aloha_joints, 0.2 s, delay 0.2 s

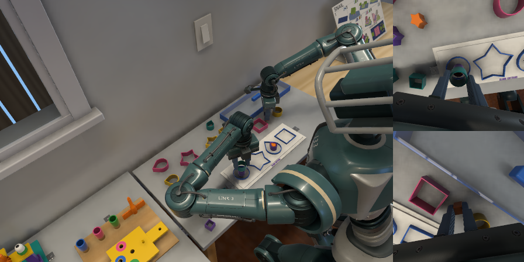R joints 116 32 -125 102 -71 67 12, 457 -152 24, 0 0 -100, 73 -69 0, 16. L joints 83 44 -75 129 93 -101 61, 332 140 67, -1 0 -100, -39 -92 0, 35. Torso joints 263. Base. Camera -140 649 963, 57 -40 -71, -66 -75 -10
[1.450, 0.770, -1.304, 2.249, 1.624, -1.768, 1.068, 0.31, 2.020, 0.562, -2.185, 1.778, -1.243, 1.163, 0.215, 0.15, 0.263, 0.000, 0.000, 0.000]

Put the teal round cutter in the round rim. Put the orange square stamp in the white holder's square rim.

[1.404, 0.778, -1.336, 2.260, 1.558, -1.737, 1.062, 0.28, 2.020, 0.562, -2.185, 1.778, -1.243, 1.163, 0.215, 0.11, 0.263, 0.000, 0.000, 0.000]
